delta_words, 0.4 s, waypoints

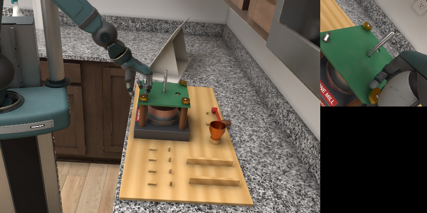R -37 466 923, 1 100 0, 98 0 21, 20, tips 17 23 124, 15 71 125, 7 44 74. Base. Camera 1556, 4 49 87, 100 -8 0

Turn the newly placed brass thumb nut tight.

R right 23 down 2 near 40 cw 6 open 1t499500500i500499500m500500500 B500500500
